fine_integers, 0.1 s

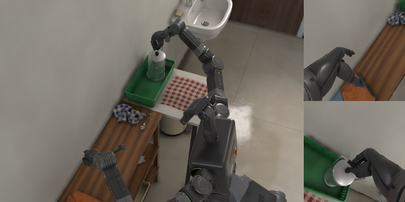R 528 -612 231, 9 -1 -100, 99 -8 9, 0, tips 16 39 124, 21 54 125, 4 51 123, -12 52 121, -28 51 109. L 553 246 222, 8 -4 -100, -86 50 -9, 96, tips 15 12 123, 23 -106 124, 7 -106 125, -10 -40 66, -22 -39 60. Base. Camera 34 998 1656, 21 -63 -75, -95 -31 -1
52832,-61249,23105,22623,20837,891,0,1581,3927,12373,2140,5428,12545,445,5150,12326,-1226,5199,12128,-2793,5079,10857,55271,24646,22210,-15509,26772,-1151,9600,1488,1212,12284,2336,-10569,12429,662,-10630,12540,-987,-3995,6629,-2158,-3890,5977,0,0,0

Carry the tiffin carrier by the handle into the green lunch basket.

52832,-61227,23059,22622,20832,900,0,1581,3827,12373,2140,5428,12445,445,5250,12326,-1226,5299,12128,-2793,5179,10857,55222,24692,22212,-15507,26771,-1157,9600,1494,1224,12280,2344,-10599,12451,649,-10588,12546,-986,-4015,6614,-2142,-3891,6026,11,7,1
